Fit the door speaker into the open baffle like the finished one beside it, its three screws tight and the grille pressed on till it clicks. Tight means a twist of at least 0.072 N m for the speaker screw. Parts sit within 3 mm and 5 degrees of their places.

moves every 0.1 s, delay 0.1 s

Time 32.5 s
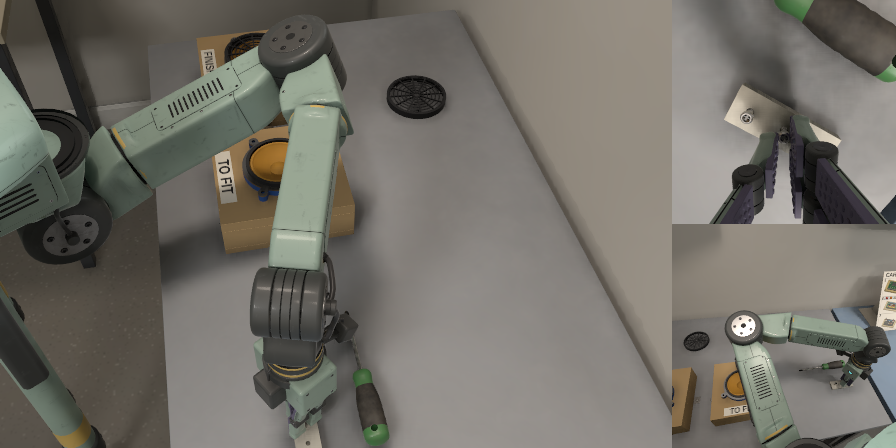C550 R489707349500600500566500425008e489643439

R499484502
R498479506
R496479517
R494481528
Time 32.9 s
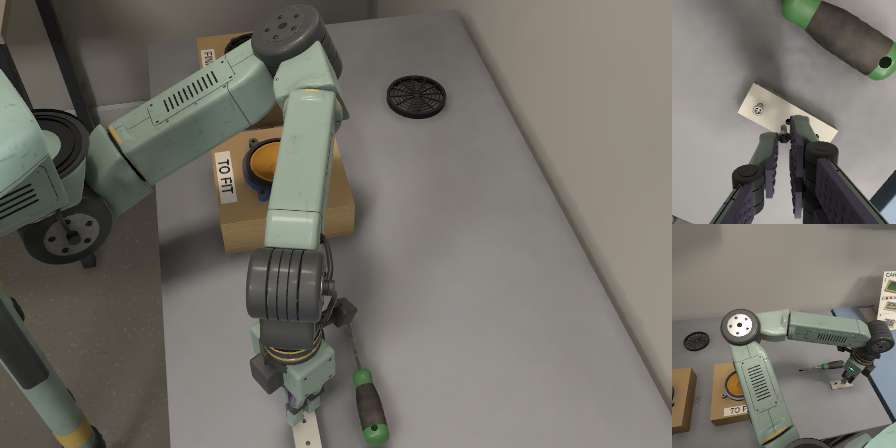C550 R487698354500600500566500425008e486640443

R492485539e477503536
R490488547e471508543
R489490549e467510544
R489490550e463510542
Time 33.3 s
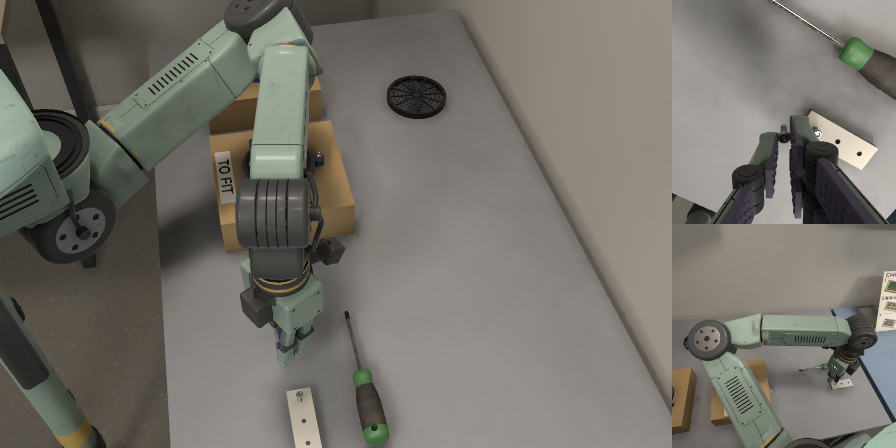C550 R484693371501600500566499425008e473642461

R489489550e460512539
R489489551e456512536
R489490551e445501534
R489490550e437491529
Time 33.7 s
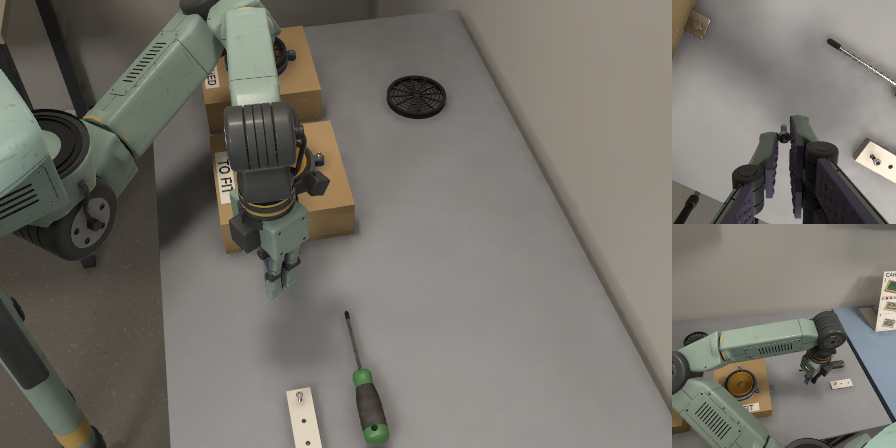C550 R479688393501600499566499425008e453646478

R488489550e433491524
R489489550e432492518
R489490551e431493512
R489493549e437497507
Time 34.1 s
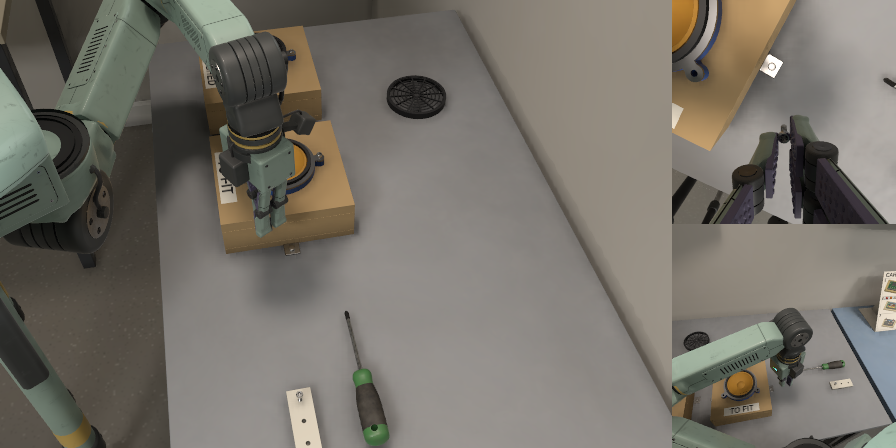C550 R475683415500600500566499425008e423643487

R491499542501500500500e447497501
R493504534e459500499
R496507521e478504500
R498507509
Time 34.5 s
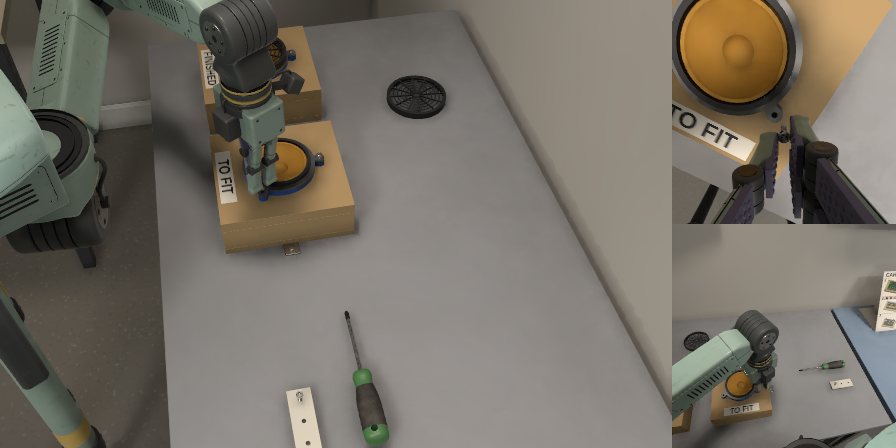C550 R472684430501600500566499425008e405644488

hold
R500501501
hold
hold
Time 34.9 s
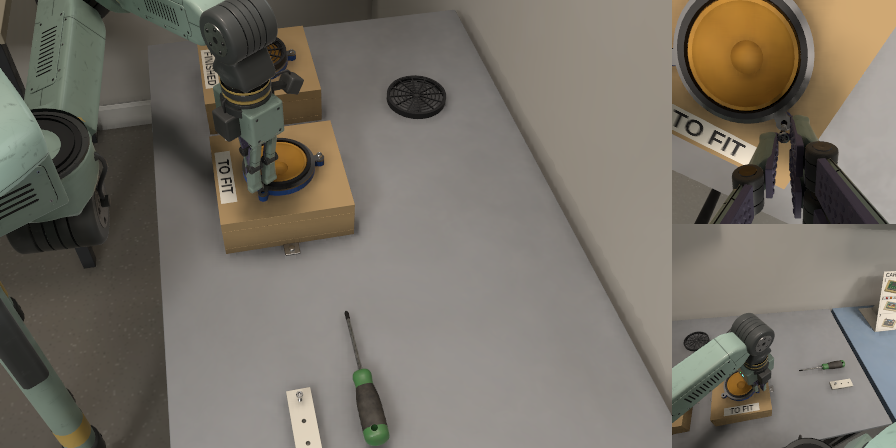C550 R472685431500600500566500425008e404645488

R500502499
R500505499
R500506500
R500507500
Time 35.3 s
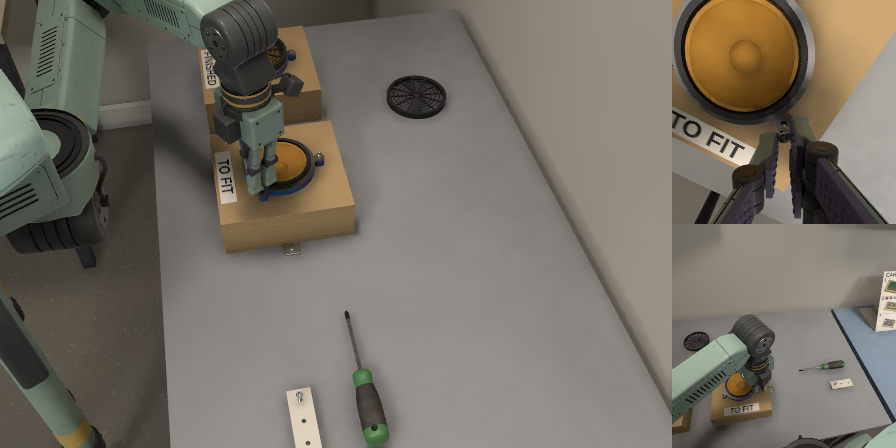C550 R472687431500600500566500425008e405646488

R500509500
R500509500
R500507500
R500506500
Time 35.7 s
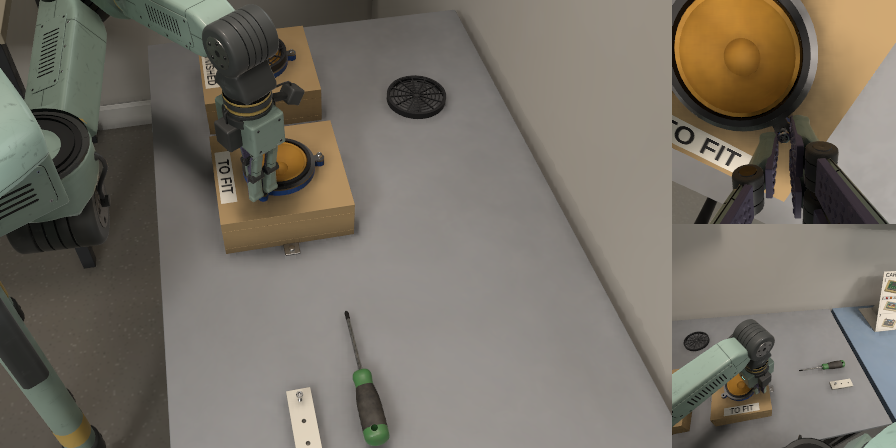C550 R472691431500600500566500425008e404647489

hold
hold
hold
R500500500499500500509
hold
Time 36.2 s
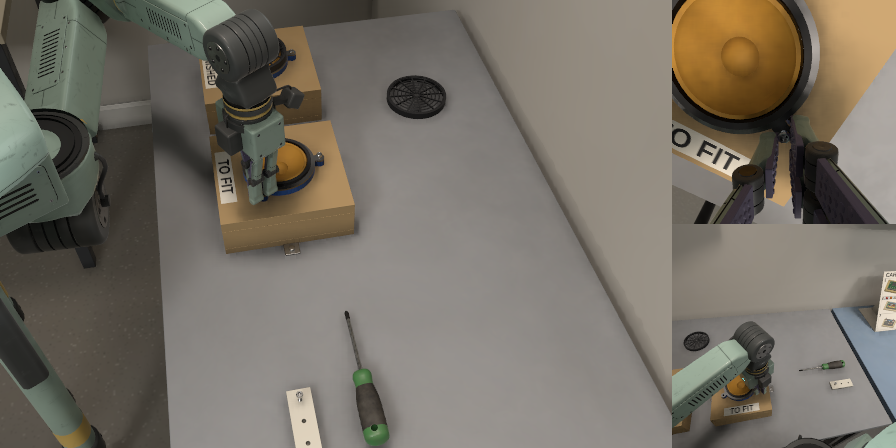C550 R471692431500600500566500425008e404648489

hold
hold
hold
hold
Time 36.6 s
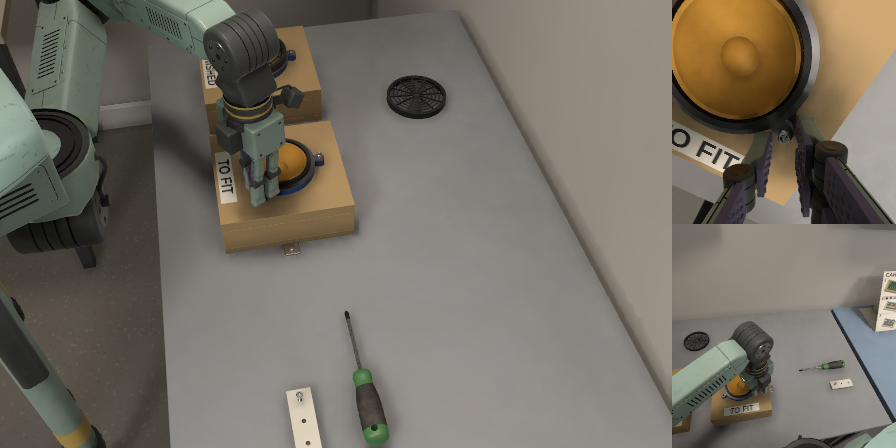C550 R471692431500600499566499425017e404648489

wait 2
R500496500
R501492497500501500500
R503489488500505500500
R505490477500510500500
R508495463501515500500
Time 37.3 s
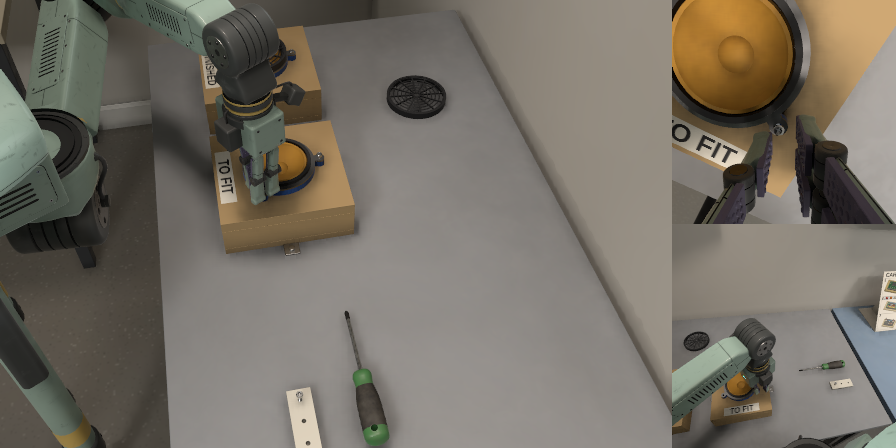C550 R473687425500600500560499420017e410644488

R510503454500519500500
R512509450500520500500e558491491
R512512449499520500500
R511513448499521500500
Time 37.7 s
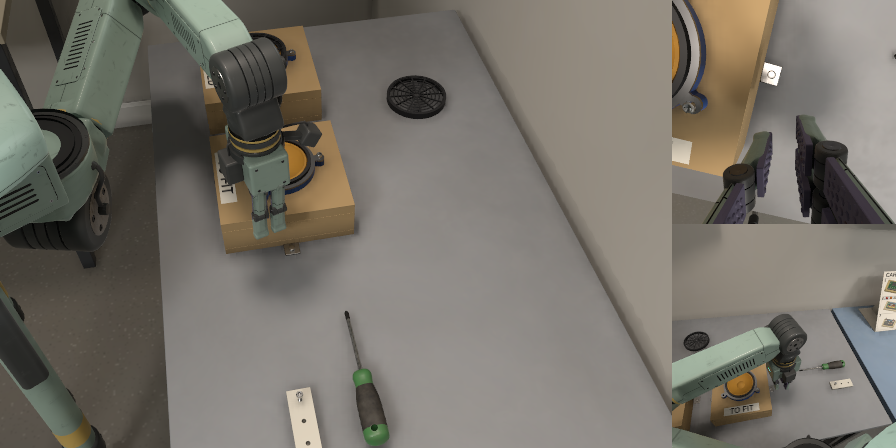C550 R477690404500600500535500406017e434639483

R511513448499521500500
R512513449500520500500e566505471
R512513449499520499500e567517467
R512514448499521499500e560513462
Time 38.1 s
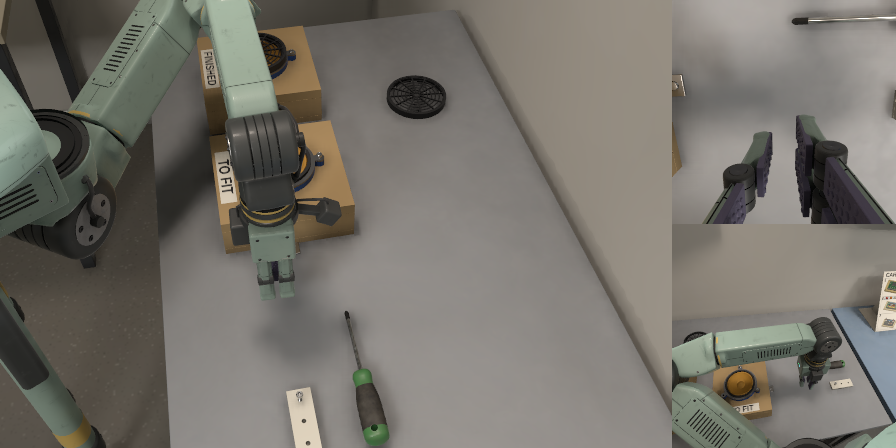C550 R481695385500600501508501400017e462640470

R511514449499521500500e550506458
R510513454499519500500e540504460
R510514459499516499500e533505463
R507512473499511499500
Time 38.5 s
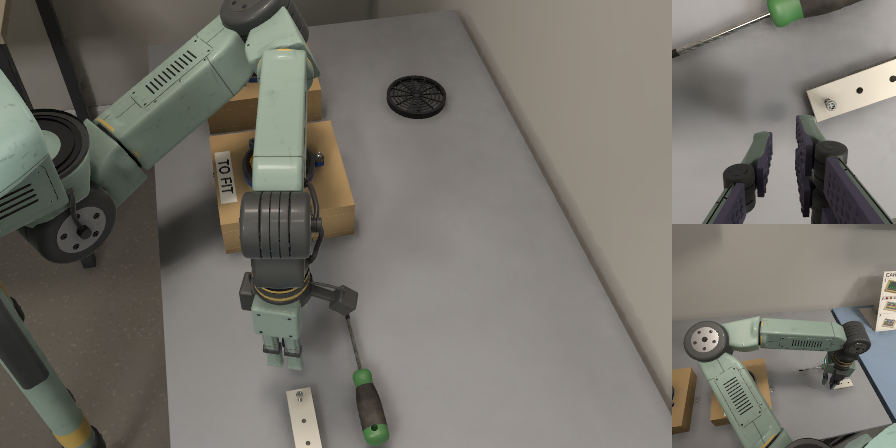C550 R485701363499600501478501402017e481642451

R503508486499506500500
R502504495
hold
hold
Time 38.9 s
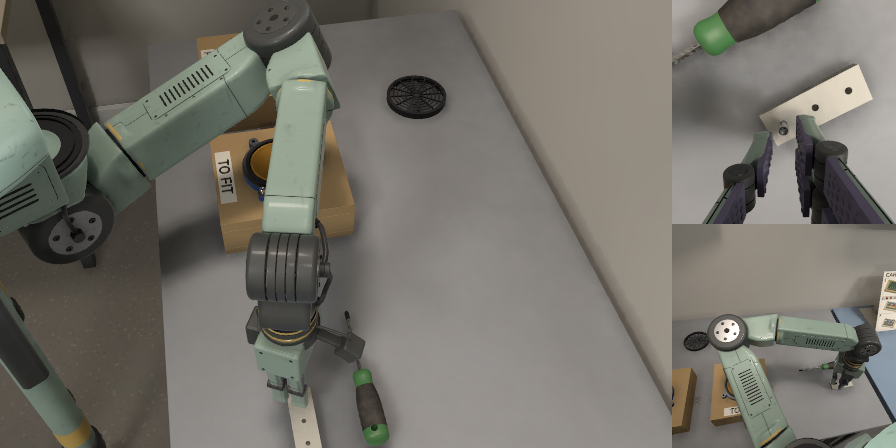C550 R487704357500600500471500404017e484643448

hold
R500503501500500499500
R500507501
R500507500
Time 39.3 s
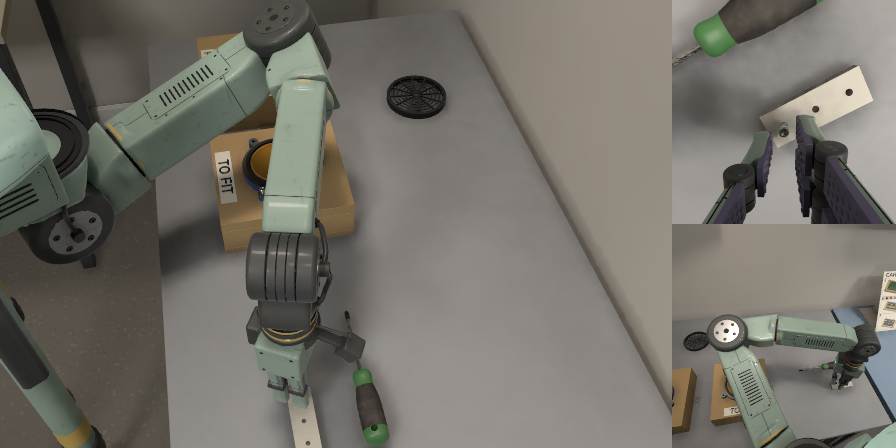C550 R487706358501600500471500404017e484643448

R500505500
R500503500
hold
hold
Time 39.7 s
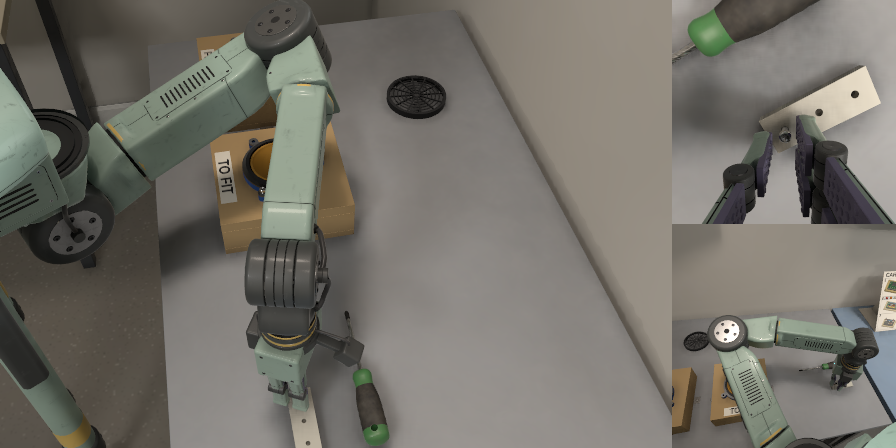C550 R487707358501600500471500404017e484644448

R500500500500500500489
hold
hold
hold
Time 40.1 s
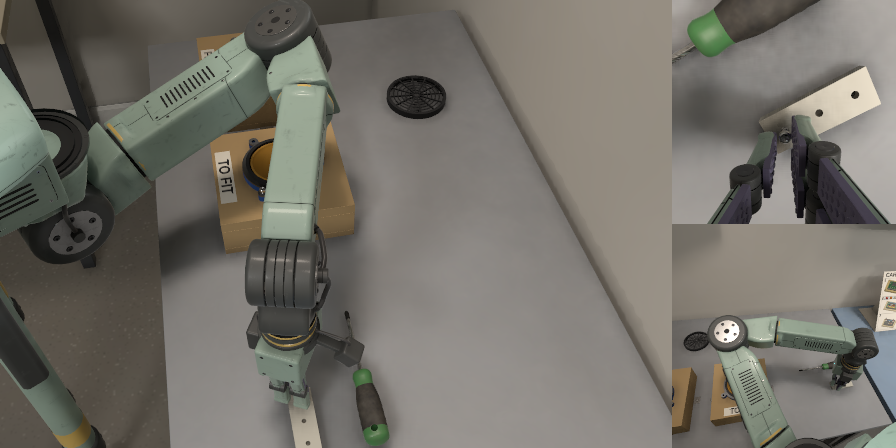C550 R487707358501600500471500404008e484644448

hold
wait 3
R499496500
R499491502500501500500
R498486511500503500500
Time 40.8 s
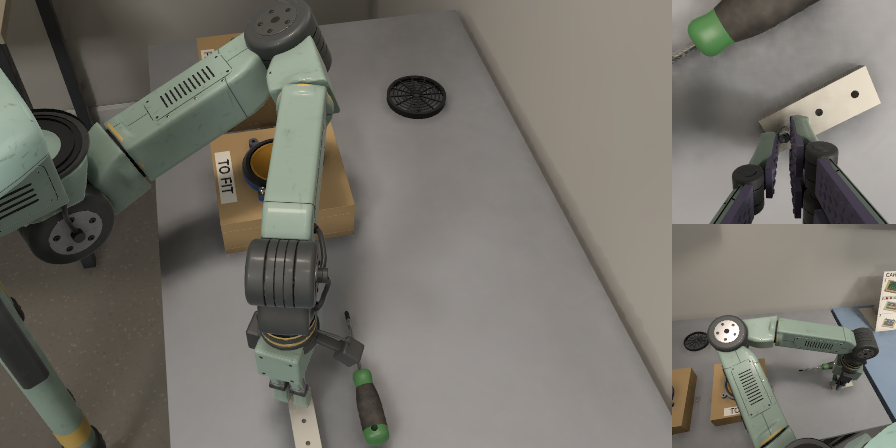C550 R487706358501600500470500404008e484643448

R496482522500506500500
R493481534500510500500
R491483543500513500500e470511538
R490484548500515500500e466518540
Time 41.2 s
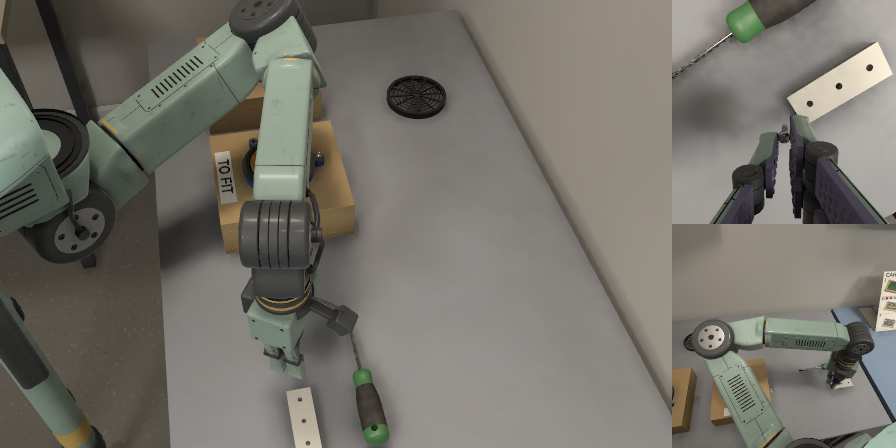C550 R485698369501600500460500408008e474644462

R490484550501515500500e460514540
R490485549501515501500e452502536
R489484550501515501500e442494534
R489484550501515500500e440496529
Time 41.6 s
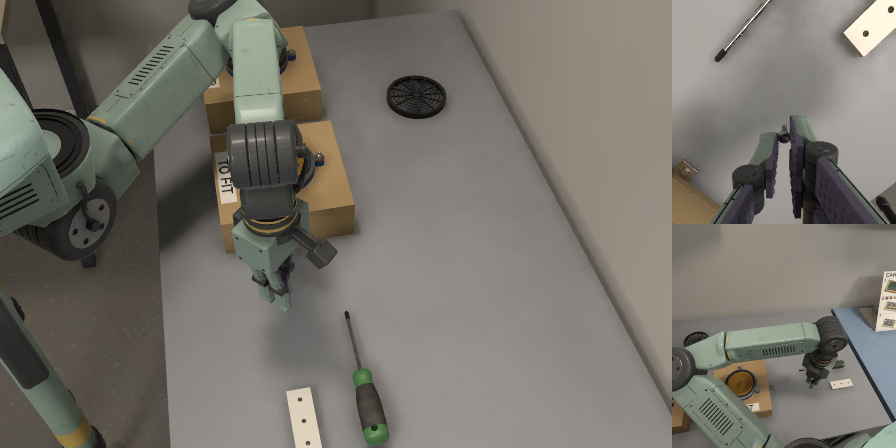C550 R480690394501600499438500422008e452647479

R489484550501515500500e437495523
R490485550501515501500e433489517
R490485551501516501500e431487511
R489489552501516500500e431490505
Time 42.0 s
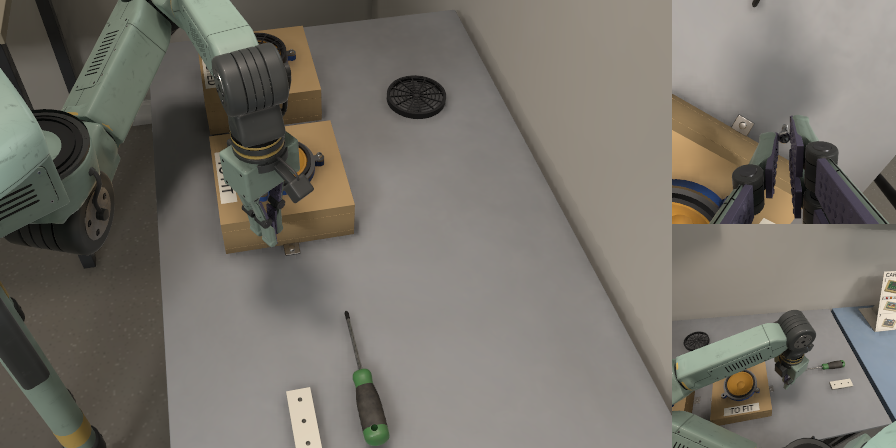C550 R476685413501600499424500435008e424644487

R489494552501516500500e435495501
R489497553500516500500e442501497
R489499552500516501500e447499493
R489500552501515500500e450493488
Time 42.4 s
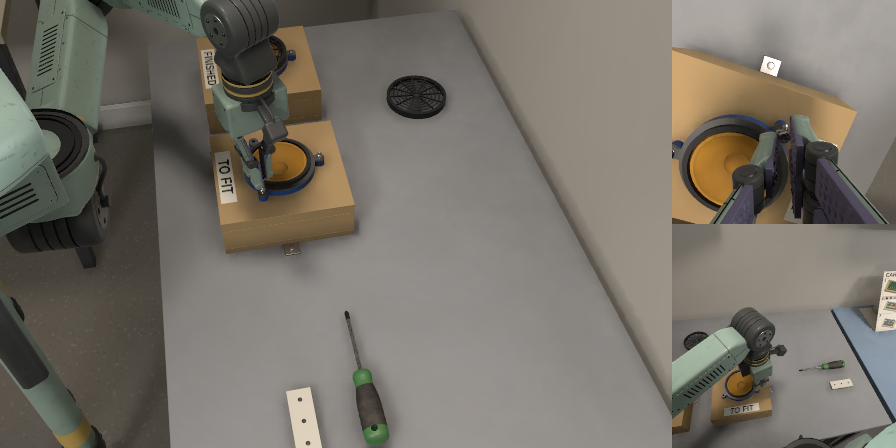C550 R471682438501600498409500459008e397644487

R490501550501515500500e459495488
R491504545501514500500e468496489
R493507537501511500500e478500492
R496507523501507500500
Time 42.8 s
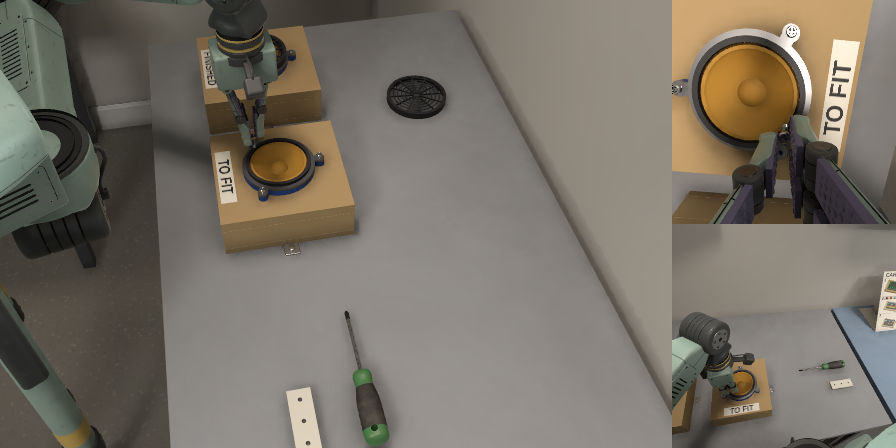C550 R467684458501600498403500478008e382643483

R498507510
R500504503
hold
hold
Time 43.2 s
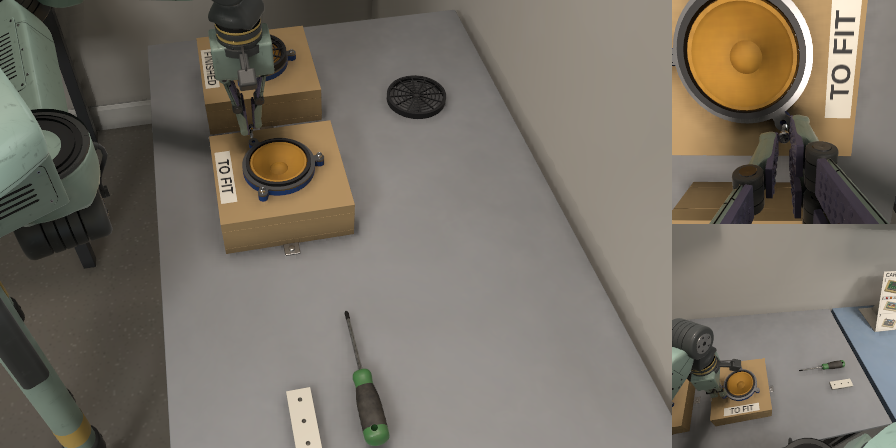C550 R467685460501600499402500480008e381645483

R500502500502500499500
R500505500503500498500
R500507499502500498500
R500508499501500498500
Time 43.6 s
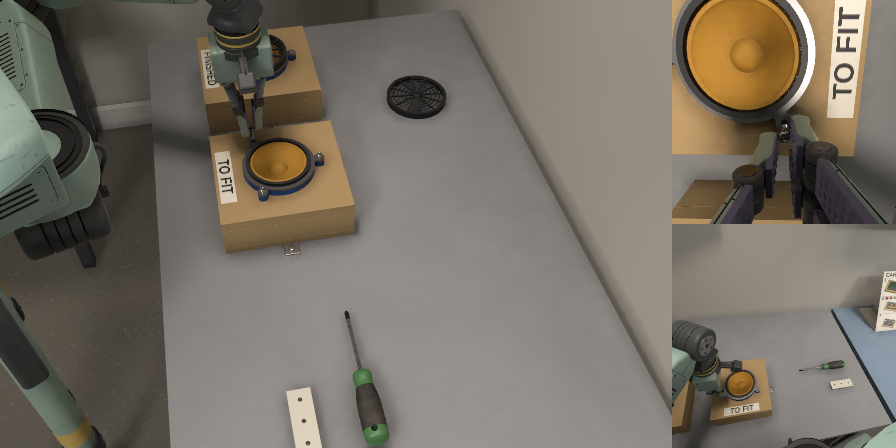C550 R467687460502600501402503480008e380646483

R500508500501500499500
R500509500
R500508500
R500506500
